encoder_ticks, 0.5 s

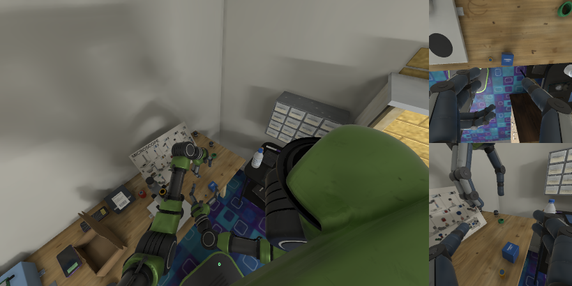R joints -41 -30 107 79 47 19, 415 -221 974, 71 -71 -4, -71 -71 0, 102, tips 0 -60 145, 12 59 146, -12 59 147. L joints -44 33 76 28 -76 144, 492 -264 1012, -5 -6 -100, 12 -99 6, 67, tips 0 44 148, 12 -41 150, -12 -39 150. Torso joints 702. Base. Camera 96 -50 1707, 55 -40 -73, -59 -81 0
1584,1703,3261,2947,2580,2260,102,0,-60,145,12,59,146,-12,59,147,1546,2429,2914,2372,1180,3683,67,0,44,148,12,-41,150,-12,-39,150,702,0,0,2048

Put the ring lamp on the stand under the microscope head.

1583,1702,3261,2947,2582,2261,102,0,-60,145,12,59,146,-12,58,147,1675,2380,3100,2507,1020,3294,102,0,60,146,12,-59,147,-12,-59,147,702,0,0,2048
